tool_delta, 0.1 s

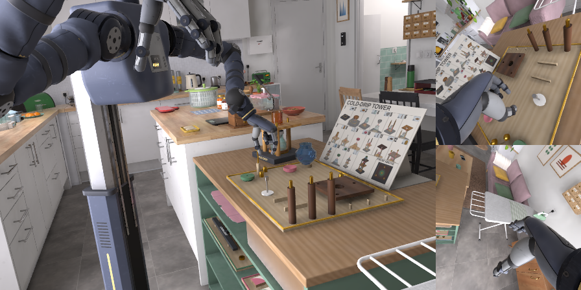R -60 -3 524, 0 100 0, 97 0 -25, 96, tips 15 -12 123, 21 106 124, 4 106 125, -13 107 122, -28 104 102. L 144 340 1219, 0 100 1, -95 0 32, 17, tips 15 -24 124, 15 -69 126, 6 -43 74, -10 -40 66, -21 -39 60. Base. Camera 496, -2 24 97, 100 9 0

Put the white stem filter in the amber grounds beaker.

L533498520500501506500t500500501i500500500m500500500r500500500l500500500 B500500500
